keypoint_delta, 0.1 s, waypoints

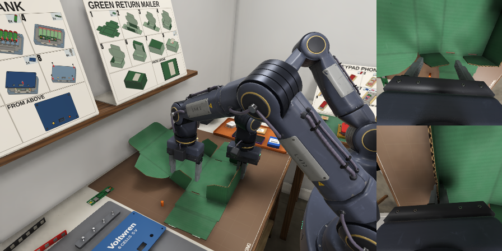R 195 575 745, -1 100 0, -89 -1 46, 3. L -9 514 676, -1 100 2, 88 2 -47, 81. Base. Camera 593, 0 45 89, 100 0 0

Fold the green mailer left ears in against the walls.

R499513500499500501507500498 L510497495501497500509502495 B500500500
